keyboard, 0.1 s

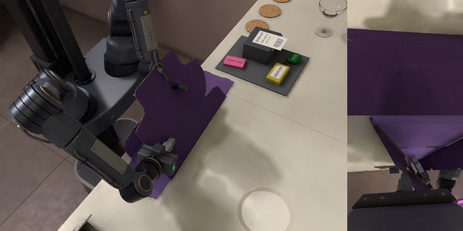R -93 859 550, 37 39 84, -92 0 40, 0. L -61 922 689, 36 90 -25, -56 0 -83, 110. Base. Camera 940, -8 79 61, 100 10 0

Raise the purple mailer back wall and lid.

-
